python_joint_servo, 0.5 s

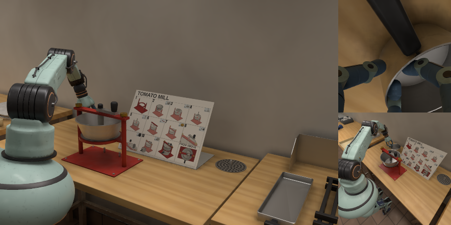R joints -35 64 47 -25 66 109, 573 324 62, 15 -27 -95, 43 -85 31, 22, tips 0 -21 145, 16 9 145, -16 9 145. Torso joints 259. Base. Camera -696 -895 616, 83 49 -27, 51 -86 3
arm.servo_j([-0.608, 1.111, 0.825, -0.440, 1.157, 1.903])
arm.gripper.move(0.022)
arm.move_thumb(0.000, -0.021, 0.145)
arm.move_index(0.016, 0.009, 0.145)
arm.move_middle(-0.016, 0.009, 0.145)
torso.move(0.259)
base.move(0.000, 0.000, 0.000)

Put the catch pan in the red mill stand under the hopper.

arm.servo_j([-0.607, 1.117, 0.826, -0.441, 1.149, 1.906])
arm.gripper.move(0.020)
arm.move_thumb(0.000, -0.018, 0.146)
arm.move_index(0.015, 0.009, 0.146)
arm.move_middle(-0.016, 0.009, 0.147)
